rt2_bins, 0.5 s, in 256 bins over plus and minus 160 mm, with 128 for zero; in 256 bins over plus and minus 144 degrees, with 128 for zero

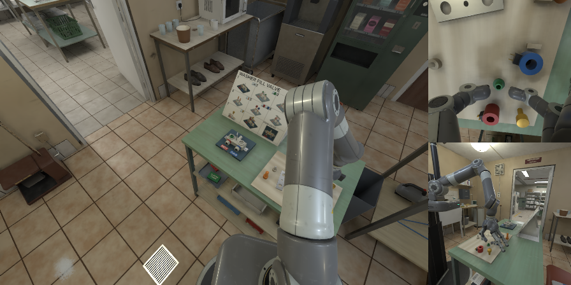R 529 -194 36, -5 2 -100, 90 -42 -6, 30, tips 0 -28 158, 30 125 157, 0 26 160, -30 124 157. Base. Camera 13 176 878, 61 16 -78, 25 -97 0

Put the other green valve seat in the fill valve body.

0 128 128 121 128 128 128 229 128 132 127 128 128 128 128 123 128 128 128 128 128 128 128
